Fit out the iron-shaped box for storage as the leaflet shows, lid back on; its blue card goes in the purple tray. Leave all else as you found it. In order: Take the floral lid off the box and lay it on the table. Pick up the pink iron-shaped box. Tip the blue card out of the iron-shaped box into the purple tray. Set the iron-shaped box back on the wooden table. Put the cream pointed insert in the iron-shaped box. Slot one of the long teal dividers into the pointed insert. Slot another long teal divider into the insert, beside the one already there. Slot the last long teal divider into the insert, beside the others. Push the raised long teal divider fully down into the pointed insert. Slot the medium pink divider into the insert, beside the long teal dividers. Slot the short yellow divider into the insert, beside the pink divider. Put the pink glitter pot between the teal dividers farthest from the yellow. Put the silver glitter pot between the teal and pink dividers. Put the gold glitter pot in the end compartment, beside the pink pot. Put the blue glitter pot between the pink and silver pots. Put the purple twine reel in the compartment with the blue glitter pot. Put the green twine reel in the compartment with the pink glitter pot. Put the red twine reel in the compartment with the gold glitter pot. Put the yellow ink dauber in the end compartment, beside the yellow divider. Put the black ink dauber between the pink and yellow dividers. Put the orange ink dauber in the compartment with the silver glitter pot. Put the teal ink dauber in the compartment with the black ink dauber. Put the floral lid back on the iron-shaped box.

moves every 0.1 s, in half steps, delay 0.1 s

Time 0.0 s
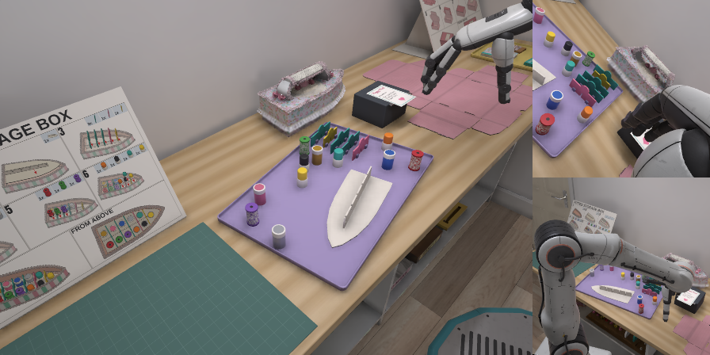C539 R611604446500600500409500543136t521485675i530648677m506649678r482650673l460647646e660492347

hold
B504502500
B514507500
B528513500
R494500498 B540518500
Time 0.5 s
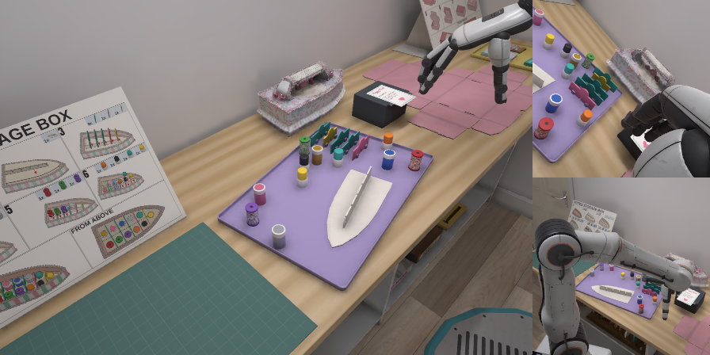C539 R607603446499600500410500543136t521484675i530648677m506649678r482650673l460647646e657492347

B547521501
B552524501
B552524500
B547521500
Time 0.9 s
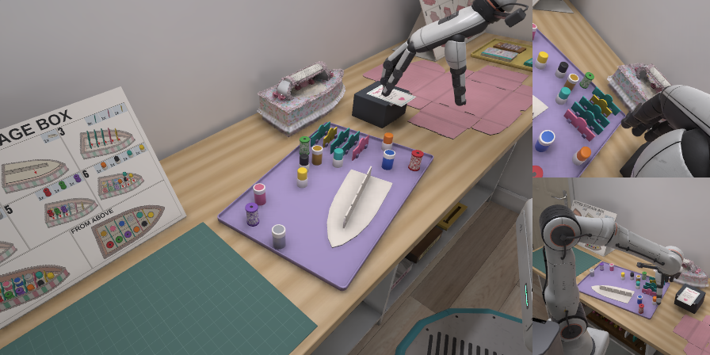C539 R583604447500600499409500542136t521484675i530648677m506649678r482650673l460647646e636492347

B538517500
B527512500
B514507500
hold
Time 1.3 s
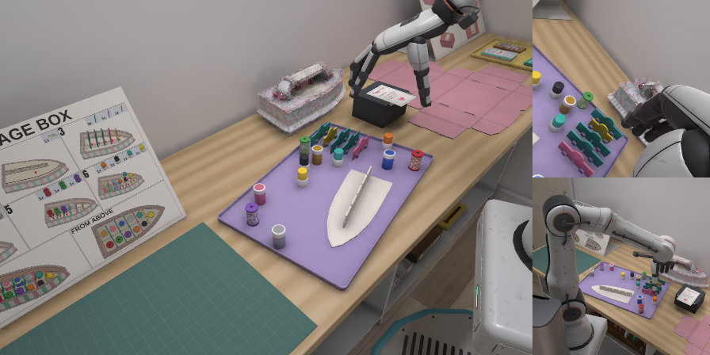C539 R566604447500600499409501542136t521484675i530648677m506649678r482650673l460647646e617492348

hold
hold
hold
hold
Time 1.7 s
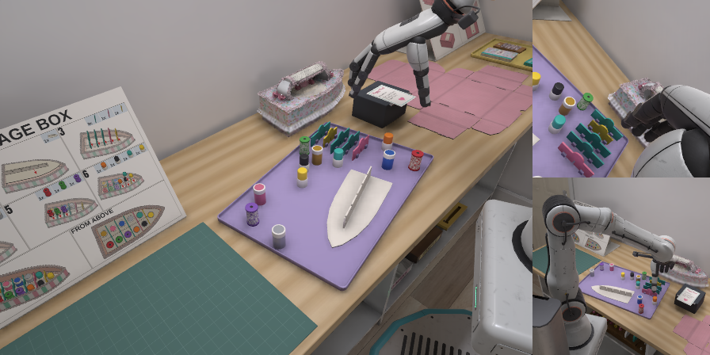C539 R567604447500600499409500542136t521484675i530648677m506649678r482650673l460647646e616492348

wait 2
Rt500497499i500504498m500501499
Rt500487495i500513494m500509495r500505498l500501499
Rt500475487i500526484m500516489r500513492l499509494
Rt500470480i500529477m500528480r500523484l498519486
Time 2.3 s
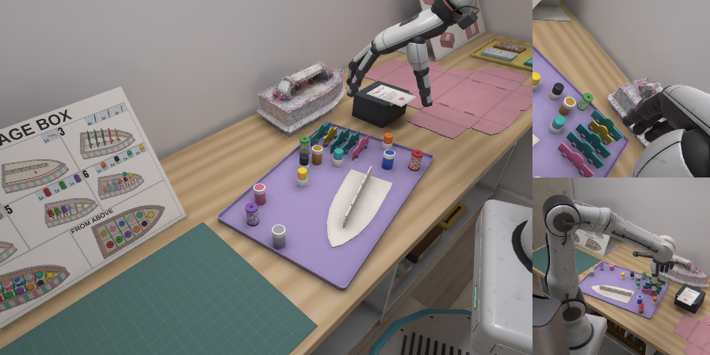C539 R567604447500600499409500542136t521477672i530657673m506654675r482652672l460646646e616492348

Rt501476479i500523477m500524479r500529476l496529475
Rt502487486m500515485r500520482
Rt498495493m500509490r500508490l499511488
Rt499498498i500502498r500505494l499506492
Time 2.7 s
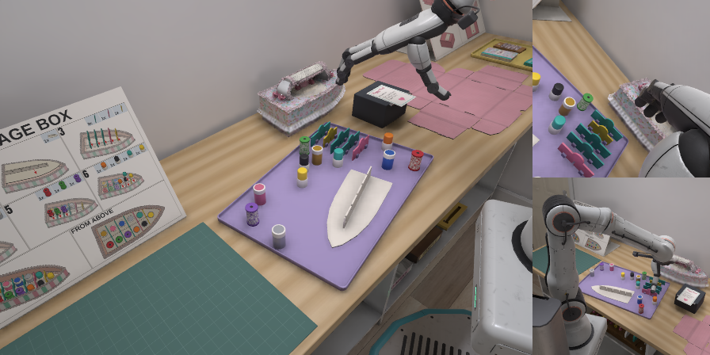C539 R567604447500600500409500542136t523448650i530684649m505680652r482682648l457674622e616492348

Rt499501500i500499501m500500501r500499501l501499501
R497490505t500508505i500493508m500492509r500494508l503492509
R490478512500502500500t500510510i500488512m500488512r500489512l503490511
R475474531500506500500t500513512i500487513m500488512r500488511
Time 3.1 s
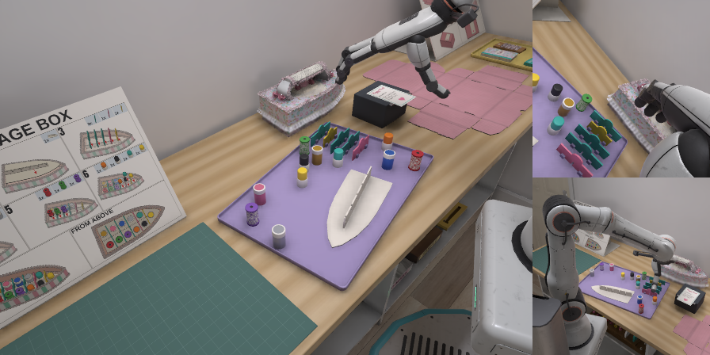C539 R566602448500600499410500543136t521452652i530681652m505679655r482679651l459670627e616492348

R460482550500510500500t500507508i500499501m500500499r500496503l500499500
R449490567500514500500t500507504i500496502m500498501r500496503l500499501
R441496576502516501500t500498499i500496503m500497502
R439500580503516502500t500501500m500496504r500498502
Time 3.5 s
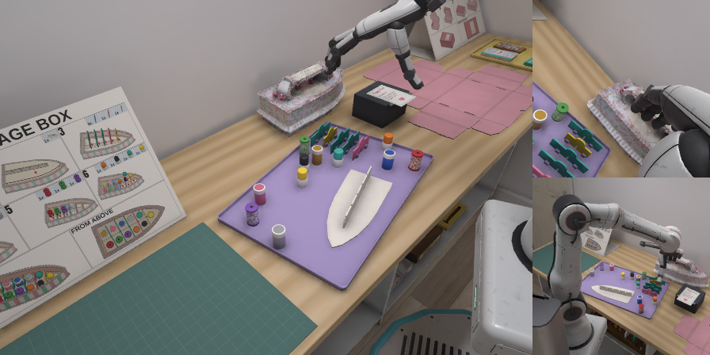C539 R557599460501600498414501550136t521463663i530673659m506673660r482671658l460665633e613493355

R437500578503516502500m500497503
R437498578503516502500t500503501
R437498578504516500500t500502501
R438500581506516502500
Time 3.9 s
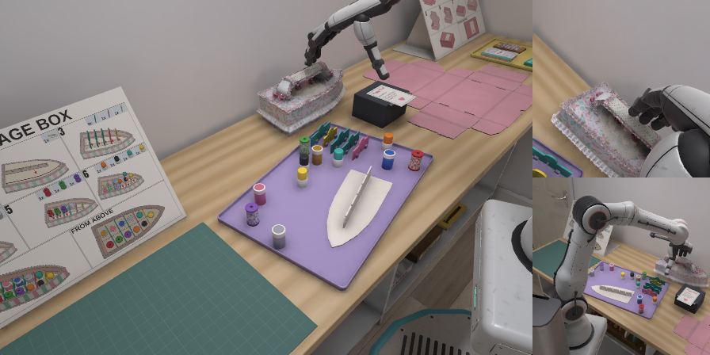C539 R543599477501600498420502560136t521463662i530668664m506669664r482669660l460665632e607496370

R438500581505516503500
R438504581505516503500t500502501i500496502m500498501
R440512578503516502500t500500499i500500501m500500501
R450528563503512502500t500500499i500501500
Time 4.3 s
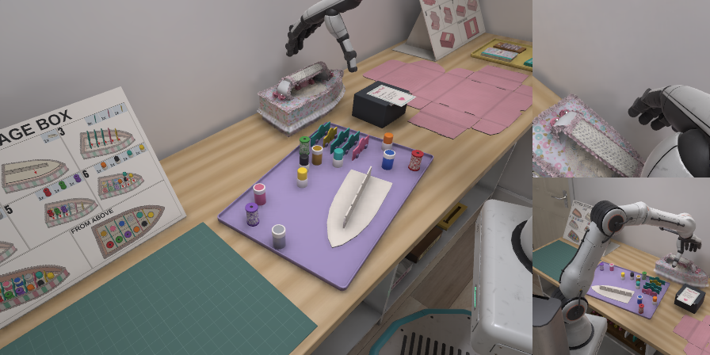C539 R530601495501600498428502570136t521465664i530666665m506668665r482669660l460665632e599504385

R464546544506508502500t500499499i500502499m500501500
R479550525506506502500
R493542507
R503522499
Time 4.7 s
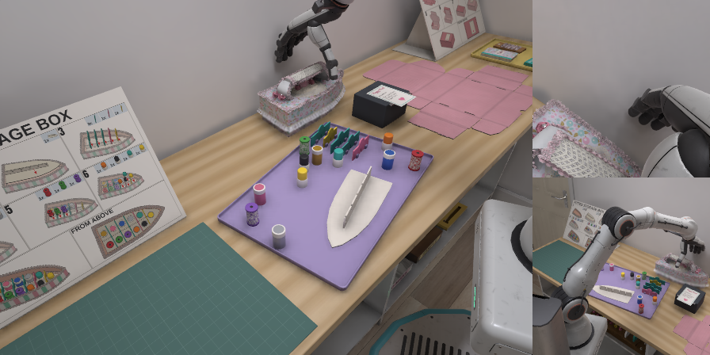C539 R522610504501600498432502574136t521465663i530668664m506669665r482669660l460665632e592513395

R504508498t501499500
hold
hold
hold
hold
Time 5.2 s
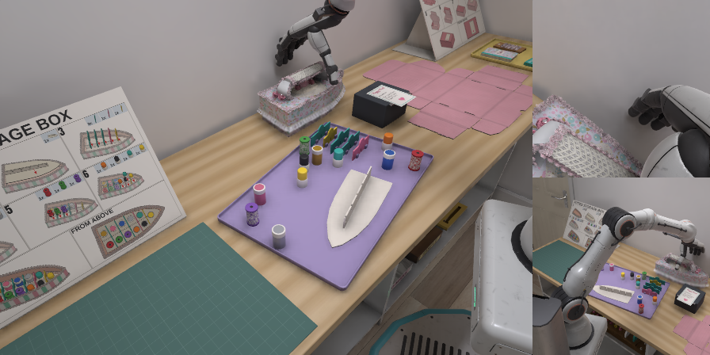C539 R523613504500600500432500574136t521464663i530668664m506669665r482669660l460665632e592513395

R499496497
R500494496
hold
hold
hold
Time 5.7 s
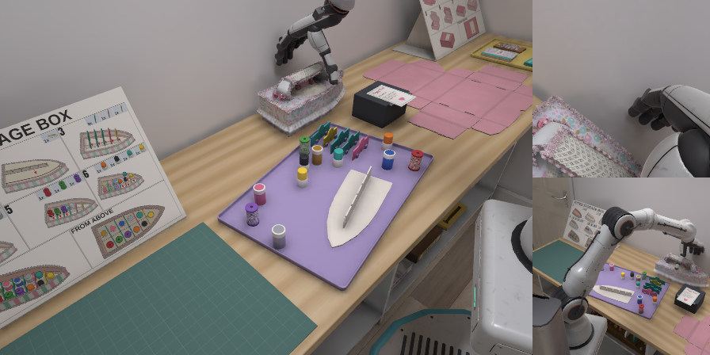C539 R523612503500600500432500574136t521464663i530668664m506669665r482669660l460665632e592513395

R501514491t500504502i500496503m500495503r500496503l500495504
R499532483t500505503i500494504m500494504r500495504l500494505
R500550486t500505503i500494504m500494504r500495504
R500558496i500495504m500495504r500495504l500497503
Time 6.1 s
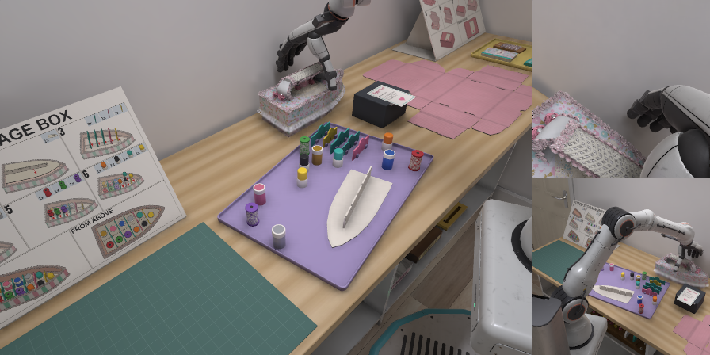C539 R522617502500600500432500574136t521468665i530664667m506664668r482665663l460660636e591513395

R501554498i500496503m500495503r500495504l500497503
R501542498i500495503m500495503r500494504l500496503
R502520497t500503502i500494503m500495503r500494504l500495504
Rt500504503i500496503m500496503r500494503l500494504
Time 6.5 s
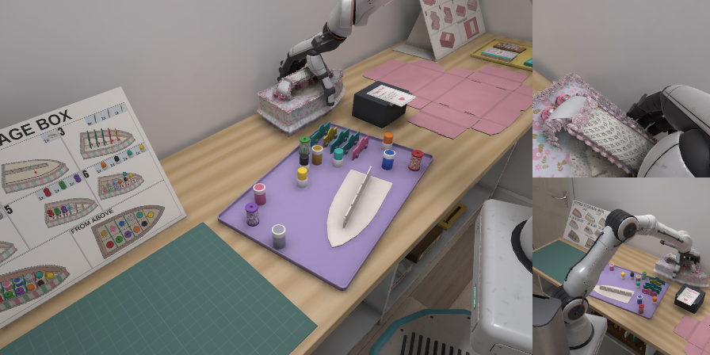C539 R522628502500600500432501574136t521470667i530658671m506658672r482659668l460655641e590516398

Rt500505503i500497503m500496503r500494503l500492505
Rt500504503i500496503m500495503r500494503l500492505
Rt500506503i500493503m500495502l500496503
Rt500505503i500492503m500495502r500496502l500498501
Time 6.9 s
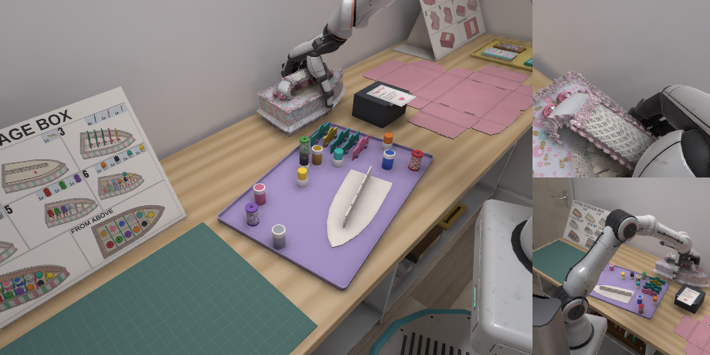C539 R523628501500600500432500574136t521476671i530653675m506652676r482652672l460646646e590516398

Rt500506503i500499500m500495501r500495501l500497502
Rt500501500l500495503
Rm500495500r500496500l500495502
Rt500500499m500494500r500496500l500496502
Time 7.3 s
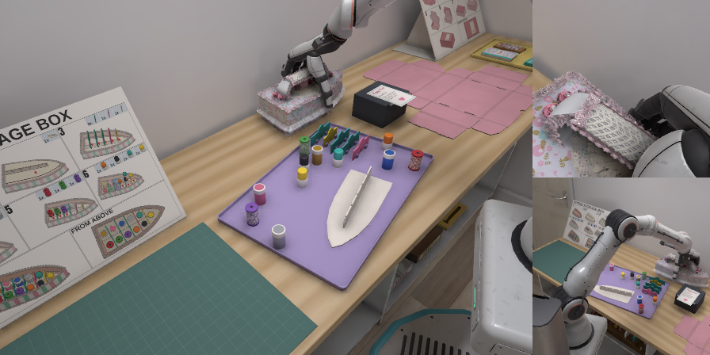C539 R523628501500600500432500574136t521478672i530652675m506647678r483646673l460640649e590516398

Rm500494500r500496500l500496502
Rm500494500r500496500l499498501
Rm500494500r500496500l500499500
Rm500494500r500496500l500501500
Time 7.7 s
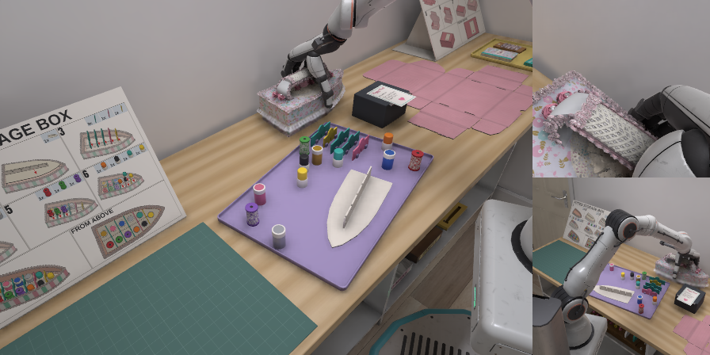C539 R523628501500600500432500574136t521478671i530652675m506639678r483641673l460634652e590516398

Rm500494500r500496500
Rm500499500r499500500l499507497
Rt500507502i500497501m500498500r500501500
Rt500515504i500493502m500497500
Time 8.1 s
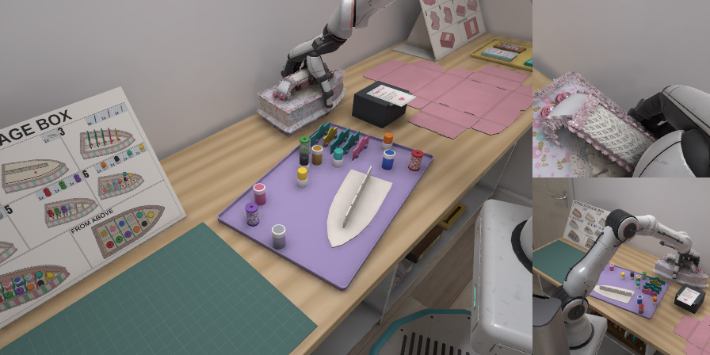C539 R523628501500600500432500574136t521477671i530651675m506636677r482638673l460637651e590516398

Rt500519505i500491503m500495501
Rt500514503m500492500
Rt499510502i500491502m500489500
Ri500489503
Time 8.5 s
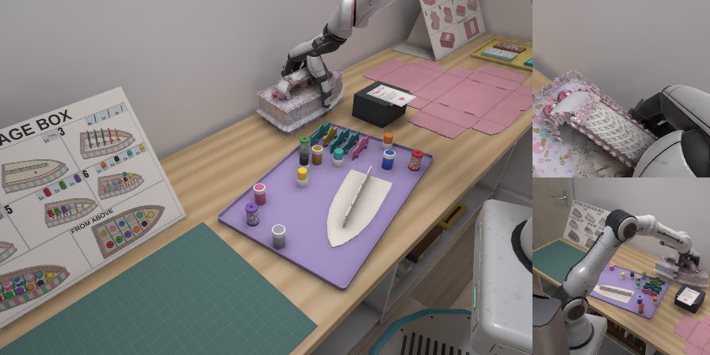C539 R523628501500600500432500574136t522487674i530651675m506638678r483639673l460639650e590516398

hold
Rm500488500
hold
R501496498
R501480498
R501458498
R501434498t498506501i500488504
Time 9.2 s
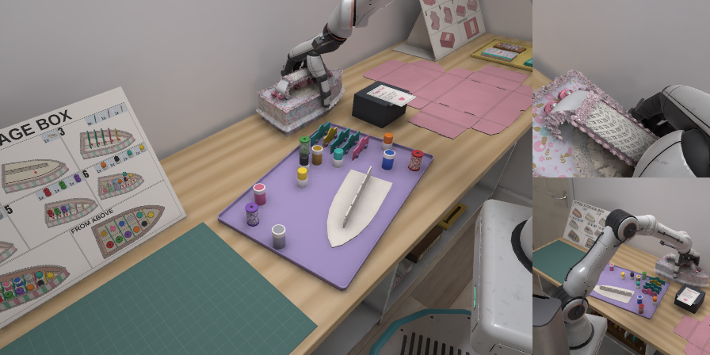C539 R523627501500600500432501574136t522487675i530651675m506639678r483639673l460639650e590516398

R499424494
R494424487
R487428472
R476442449
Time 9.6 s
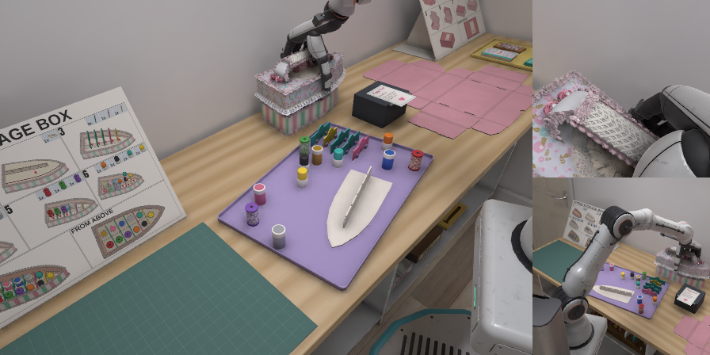C539 R522613500500600500433500574136t522486675i530652675m506639678r483639673l460639650e592511393

R465458429
R457470415
R456476410t497506501i499486504
R455482404
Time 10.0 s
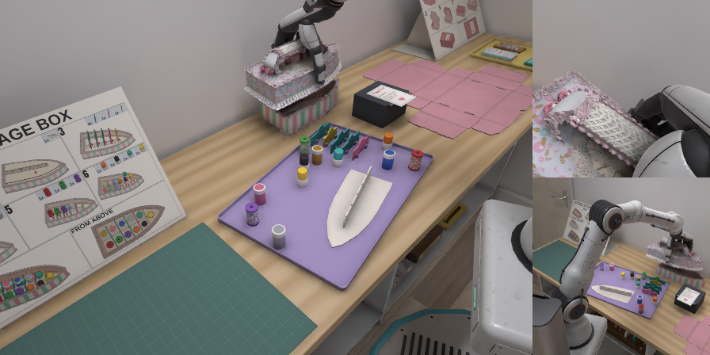C539 R515603487500600501433500574136t522486675i530652675m506639678r483639673l460639650e593504382

R453484403
R453486403
R452486405
R452488402
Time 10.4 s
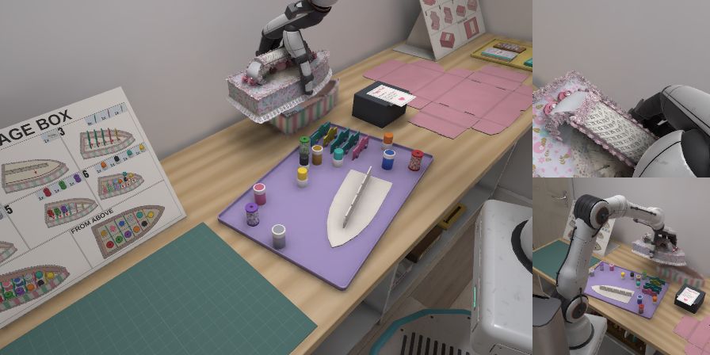C539 R505600466500600501433499574136t521485674i530651675m505639678r483639673l460639650e594499370

R454490406
R453492403497498501500
R453494403
R453498403
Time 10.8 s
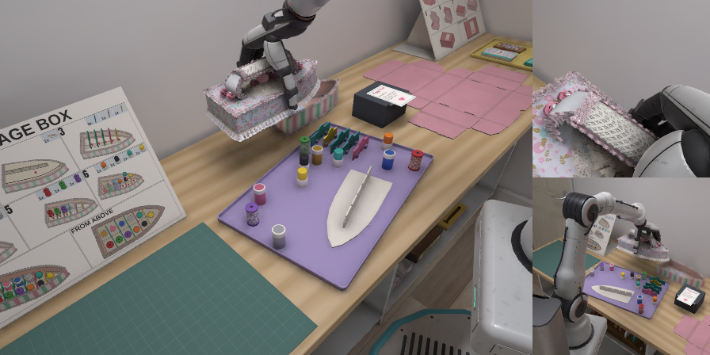C539 R494598445500600501433499574136t521485674i530651675m505639678r483639673l460639650e594496362

R452498405
R452500402
R453502403
R453506403
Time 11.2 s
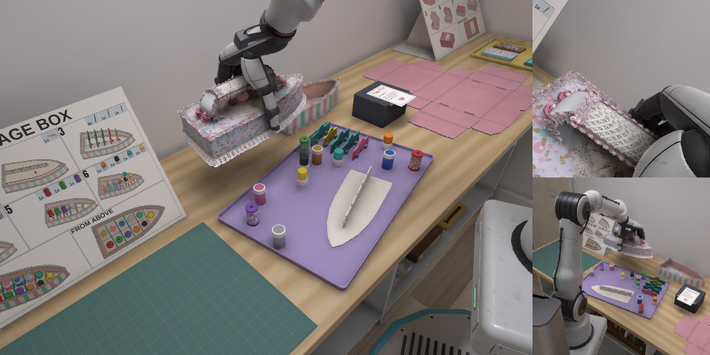C539 R483598424500600501432500574136t521485674i530651675m505639678r483639673l460639650e594496356

R455510404
R454510406
R452512405
R454516406
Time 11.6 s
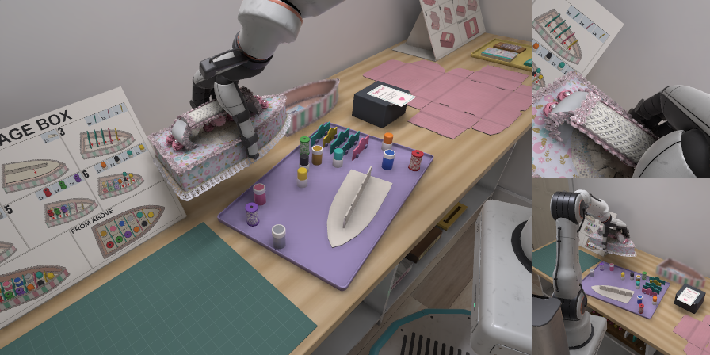C539 R473600403500600501433500574136t521485674i530651675m505639678r483639673l460639650e590496352

R456516407
R455518404
R454520406i500486504m501488501
R456522407
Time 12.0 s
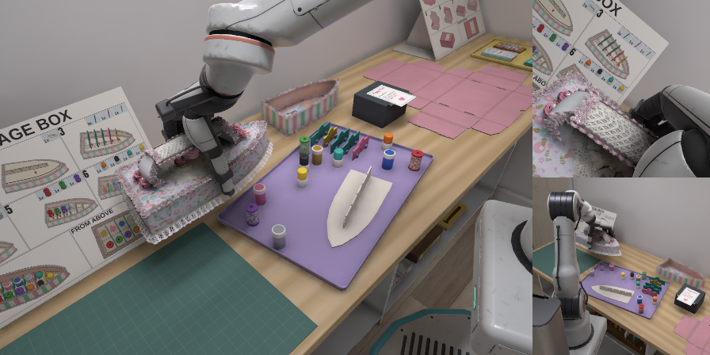C539 R462604382501600501433500574136t521485674i530651675m505639678r483639673l460639650e582499348

R456522407497500501500
R456522407
R456524410
R459526416
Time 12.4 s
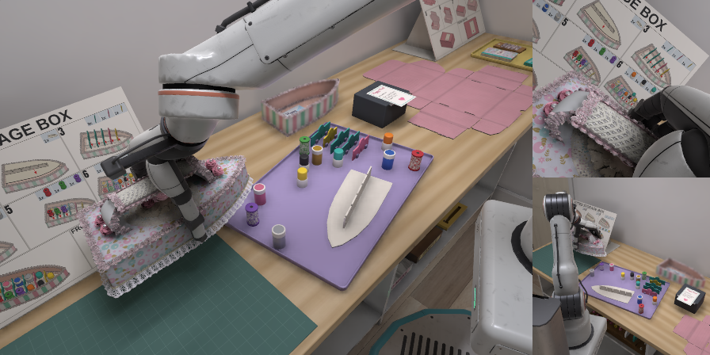C539 R452610361501600501433500574136t521485674i530650676m506638678r483639673l460639650e572503342

R461532420
R469540434
R478544450
R489544474t499507501i499485504
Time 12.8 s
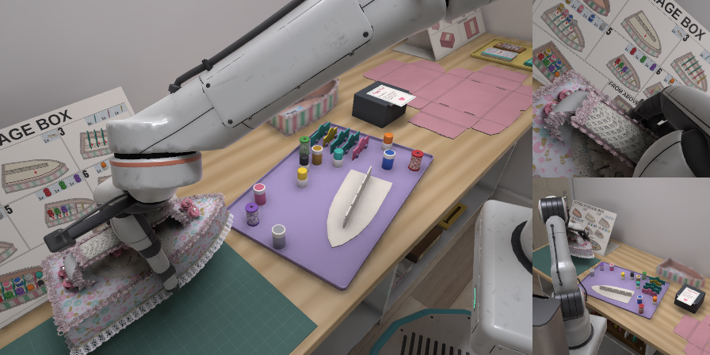C539 R443618344501600501433500574136t521485674i530650676m506638678r483639673l460639650e562510336

R497542491
R501542498
R503540499
R503536502
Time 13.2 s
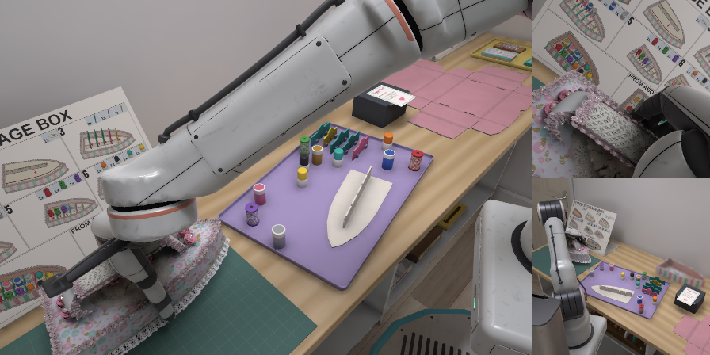C539 R441628340501600500433500574136t521486674i530649676m506638678r483639673l460639650e557515334

R503530502
R503518502
hold
hold
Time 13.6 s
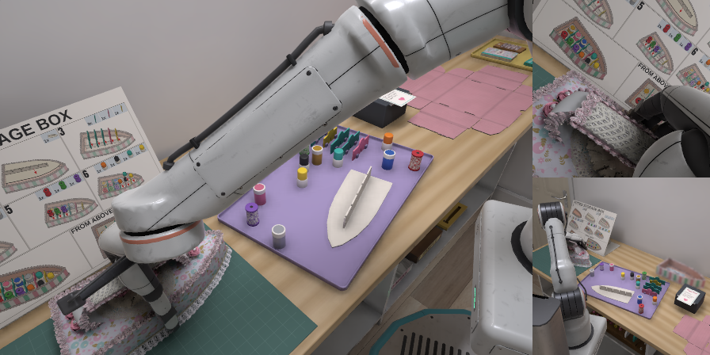C539 R441635340500600500433500574136t522486674i530649676m506638678r483639673l460639650e555517333

hold
R503500499t499504501i500494502m500494500
Rt499500500i500499500m500499500
Rt500499500i500501500m500501500r500501500l500501500
Rt500499500i500500499m500501500r500502500l500502499
Rt500499500i500501499m500501500r500503500l500502499
Rt500498500i500501499m500502500r500504500l500503498
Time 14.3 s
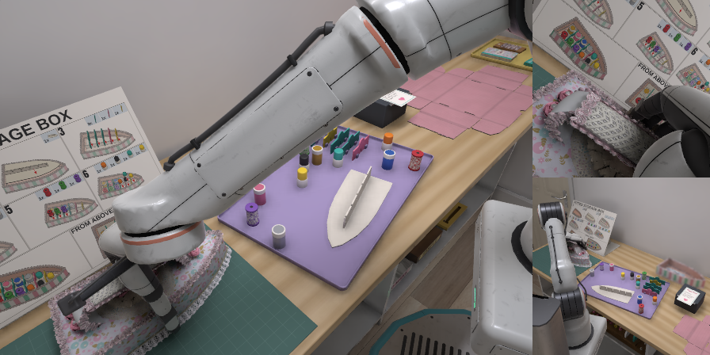C539 R441635340500600500433500574136t521483674i530653675m506640678r483640673l460639650e555517333

Rt500493498i500509494m500512499r500512498l501505497
Rt500489495i500514490m500515496r500516495l500513492
Rt501488492i500518486m500520491r500517492l499521486
Rt498491492i500513490m500512492
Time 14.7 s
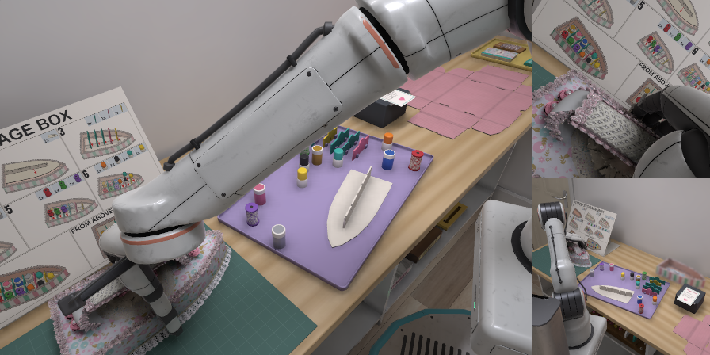C539 R441635340501600500433500574136t521475671i530660669m506651677r483652671l462643648e555517333

Rt500498497i500506497m500507495r500507495l499511492
Ri500499501r500504498l499505496
Rt502502501i500496504l499505496
Rt500501501i500495504
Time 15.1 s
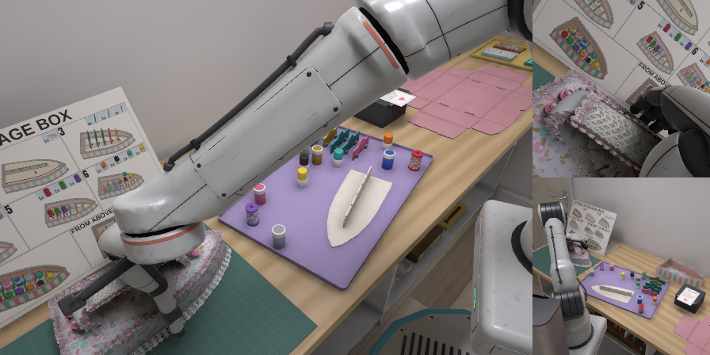C539 R441635340500600500433500574136t521468666i530672661m506663669r482664664l461657639e555517333

Ri500496504
Ri500496503
Rt500501500i500496503
hold
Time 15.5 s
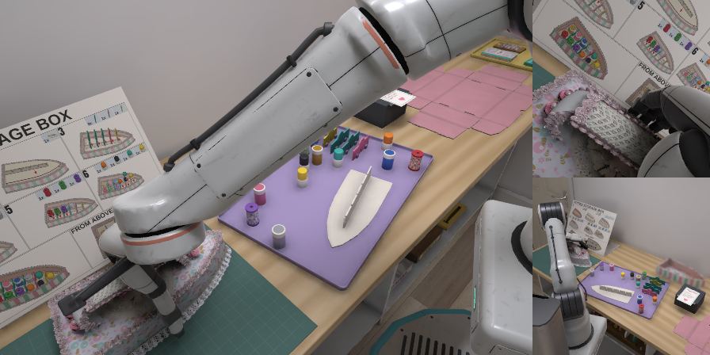C539 R441635340501600500433500574136t521469667i530666666m506664669r482665664l461659638e555517333

hold
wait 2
R502498504
R504498505
hold
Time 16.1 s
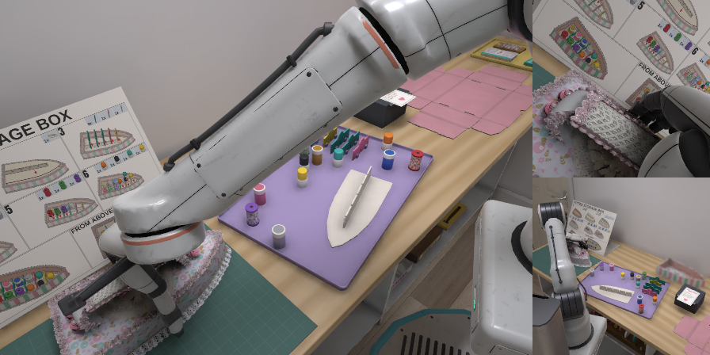C539 R441635340500600500433500574136t521470666i530663668m506664669r482665664l461659638e555517333

hold
hold
R502478501t500505503i500494504m500494504r500494504l500494504
R502454501t500511506i500489507m500489507r500488508l500489508
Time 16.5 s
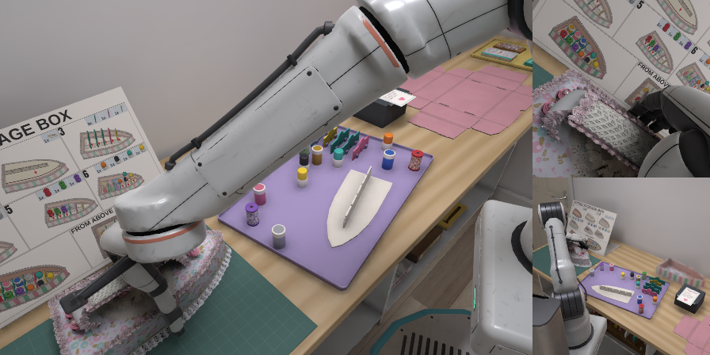C539 R442635341501600500433500574136t521470666i530663668m506663669r482665664l461659638e555517334

R502426501t500511507i500488508m500488508r500487508l499488508
R504410500i500488506m500488505r500487505l499490506
R503396499t500504503i500487504m500488502r500487502l500491505
R503392502t500508503i500487502m500488501r500489501
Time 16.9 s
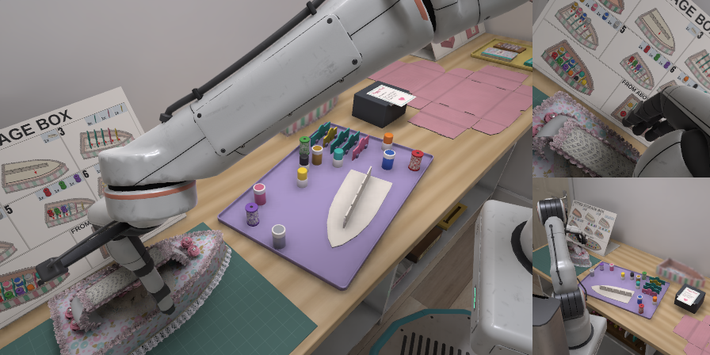C539 R442618341500600500433500574136t521481674i530649677m506649677r482648672l460643648e560512334

R510392511t500512503i500491501m500489501r500488500l501494503
R520402527t500512502i500490500m500487500r500488500l500491504
R542434553497500501500t500508501i500488500m500488500r500489500l500490504
R560472577496500502500t500509500i500489500m500488500r500488500l500490503
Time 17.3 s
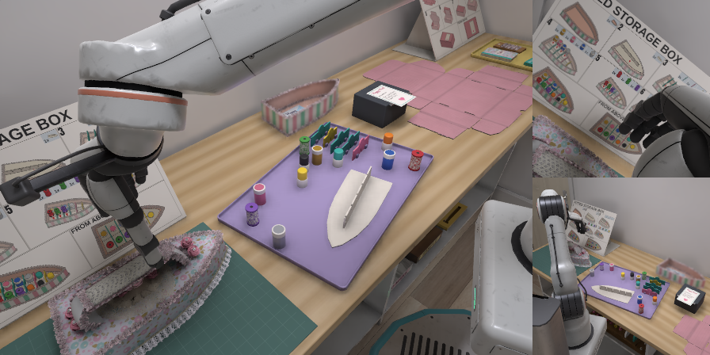C539 R444597344500600500432500574118t521494677i530634678m506633678r483633673l461633653e569506336

R567496588496500502500t500511500i500488500m500488500r500488500l500490502
R568504590498502503500t500510500i500488500m500488500r500488500l500488501
R570510591498502503500t500510500i500488500m500488500r500488500l500488500
R571510589498502503500t500510500i500488500m500488500r500488500l500490500
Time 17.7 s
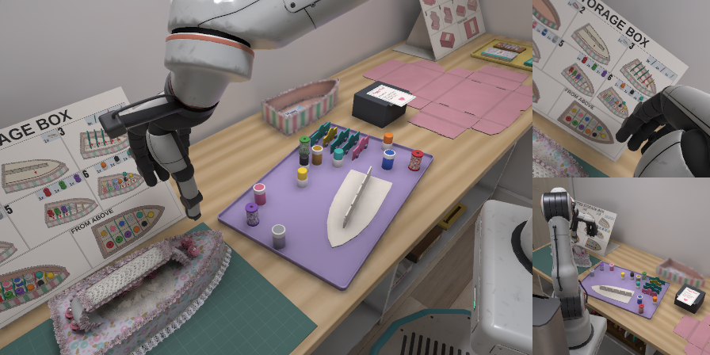C539 R458596363497600497433500574091t521506677i530618678m506617678r483618673l461618656e582498343

R571512589t500510500i500488500m500488500r500488500l500490500
R571512589499502502500t500510500i500488500m500488500r500489500l500490500
R567512588498502503500t500510500i500495500m500495500r500495500l500496500
R568510590498502503500t500511500i500495500m500496500r500496500l500497500
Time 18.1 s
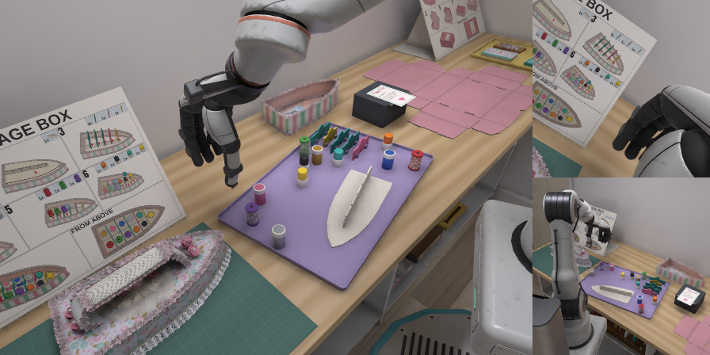C539 R473599382495600495433500574063t521518677i530603678m506602678r483603673l461605655e594494347

R567512591499502502500t500512500
R563512591498502503500t500502500
R562514592498502503500t501511498i500493499m500496499
R561512594498502503500t500505500i500499500m500499500
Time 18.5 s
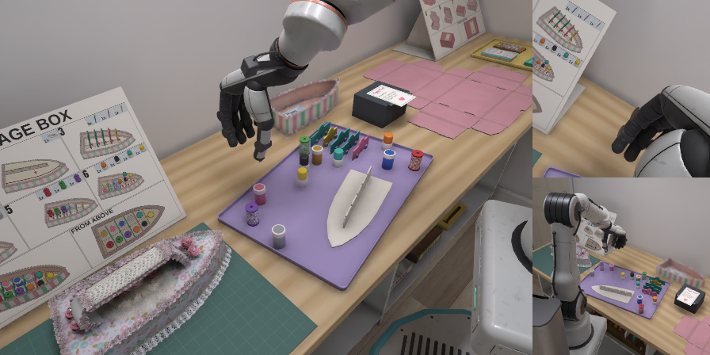C539 R486602402492599492434501575051t521528677i530600678m506600678r483601673l461604655e602493349

R557512596498502503500t500509498i500497499m500498499
R556512598497502505500t499500500i500503500m500502500
R553512599497502505500m500501500
R550512599497502505500t500497501
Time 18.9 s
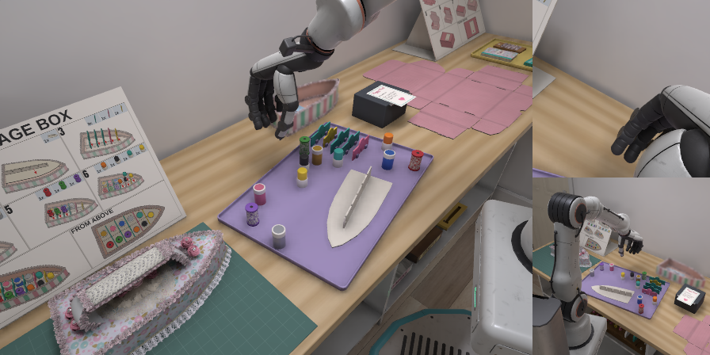C539 R498605423488599488434501575041t521535676i530597677m506599677r483600673l461604655e604493352

R546516602497502505500
R544516605496502507500
R541514605496502507500
R535514604497502508500
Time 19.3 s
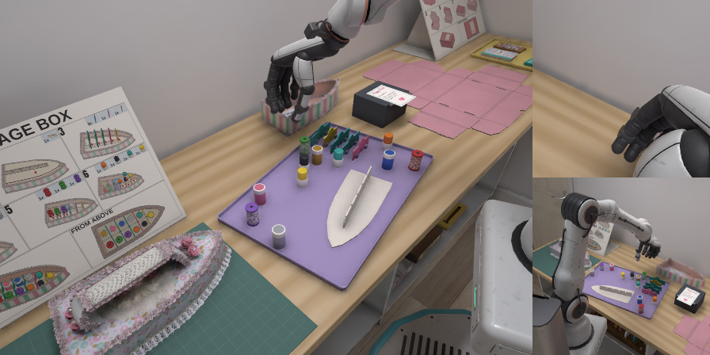C539 R507609445483597484435501576045t521533677i530599678m506599678r483600673l461604655e600495362

R531514606496504509500
R527514606495504508500
R522514605495502508500
R519514607493502510500
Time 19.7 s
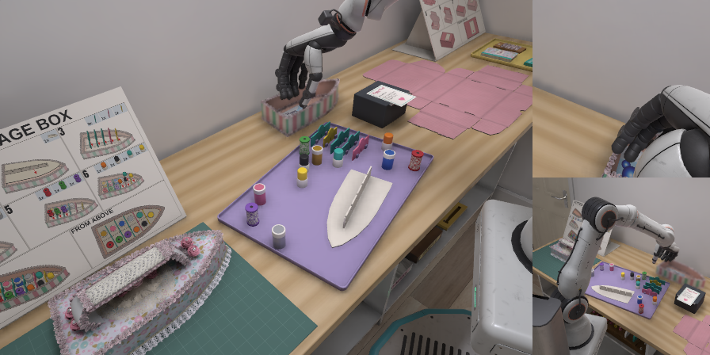C539 R513612469477595479436501577045t521533677i530599678m506599678r483600673l461604655e597501378

R517514606495504511500
R517512609495504511500
R516512608495504511500
R515514605495504511500
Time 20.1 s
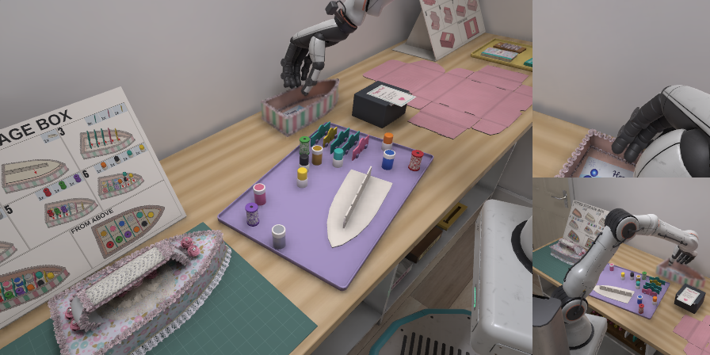C539 R516615493470592474436501577045t521533677i530599678m506599678r483600673l461604655e595513397

R515516598495504511500
R513516587496504509500
R509518560497504508500
R503520533
